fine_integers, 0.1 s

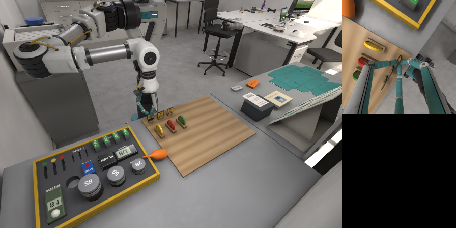R 412 -164 57, 0 1 -100, -100 -3 0, 0, tips 0 -7 198, 3 3 199, -3 3 198. Base. Camera 979 -419 598, -63 41 -65, 51 86 5
41158,-16413,5728,-22475,21840,88,0,0,-676,19768,331,338,19884,-347,340,19850,0,0,0

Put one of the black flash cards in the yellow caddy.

41682,-18678,9612,-21257,23140,72,5480,0,2305,18308,-3471,-2006,17422,3363,-1898,17507,-1,-10,0
